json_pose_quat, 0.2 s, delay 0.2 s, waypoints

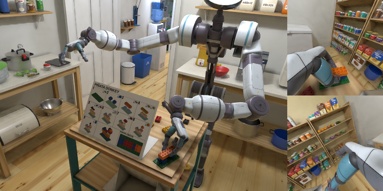R 680 -692 1202, 52 62 -59, 77 -64 0, 119, tips 21 -14 152, 30 130 154, 6 130 155. L 805 46 926, 62 -20 -76, -32 -95 -1, 13, tips 22 -35 153, 23 -81 155, 9 -56 79. Base. Camera 1573 312 1628, -78 -43 -45, -51 86 6
{"right": {"position": [0.680, -0.692, 1.202], "rotation": [0.190, -0.807, -0.377, -0.412], "gripper": 0.119, "thumb": [0.021, -0.014, 0.152], "index": [0.030, 0.130, 0.154], "middle": [0.006, 0.130, 0.155]}, "left": {"position": [0.805, 0.046, 0.926], "rotation": [0.052, 0.925, -0.154, 0.343], "gripper": 0.013, "thumb": [0.022, -0.035, 0.153], "index": [0.023, -0.081, 0.155], "middle": [0.009, -0.056, 0.079]}, "base": [0.000, 0.000, 0.000]}

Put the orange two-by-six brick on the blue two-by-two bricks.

{"right": {"position": [0.680, -0.693, 1.201]}, "left": {"position": [0.805, 0.046, 0.922], "rotation": [0.049, 0.926, -0.152, 0.342], "gripper": 0.000, "thumb": [0.025, -0.056, 0.147], "index": [0.026, -0.060, 0.148], "middle": [0.009, -0.055, 0.080]}}
